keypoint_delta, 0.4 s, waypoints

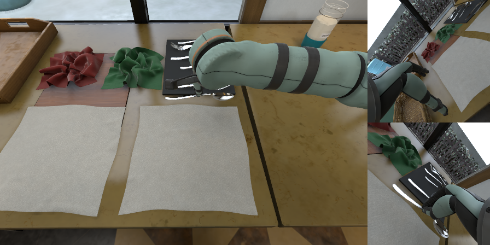R 39 358 342, 0 100 1, -1 -1 100, 0, tips 12 37 103, 17 42 104, 4 45 104. L -441 236 87, 0 100 0, 0 0 -100, 81, tips 13 10 103, 18 -89 104, 3 -89 105. Base. Head 0 35. Camera 422, 0 83 56, 100 0 0

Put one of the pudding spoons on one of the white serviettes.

R479514365500499494500499503t503514494i500490496m500496498 L500500500 B500500500
